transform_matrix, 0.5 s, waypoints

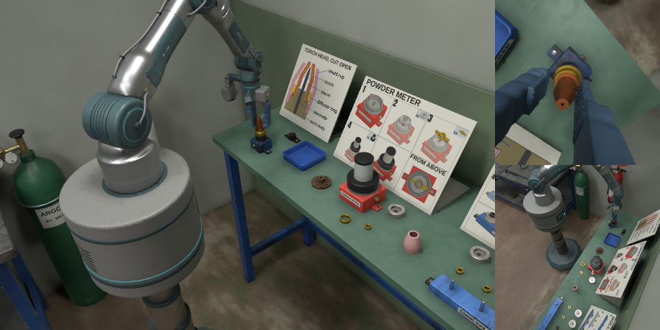R 599 185 110, 0 0 -100, -37 93 0, 36. Camera -317 -992 1006, 48 65 -59, 76 -64 -11
matrix: -0.931 -0.366 -0.001 0.599 -0.366 0.931 0.002 0.185 0.000 0.002 -1.000 0.110; gripper: 0.036

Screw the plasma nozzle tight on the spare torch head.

matrix: -0.163 -0.987 0.000 0.590 -0.987 0.163 0.007 0.175 -0.006 0.001 -1.000 0.110
